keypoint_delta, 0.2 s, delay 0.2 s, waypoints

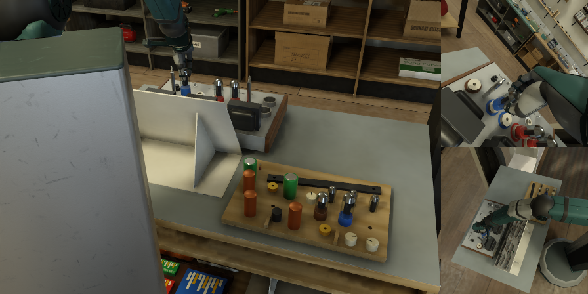R -130 601 1220, 0 100 0, 18 0 98, 23, tips 15 28 124, 24 66 125, 6 66 125. Base. Camera 767, -2 59 81, 100 3 0

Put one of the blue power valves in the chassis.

R502508500503500514498500486t501513496i499492498m500494498 B500500499
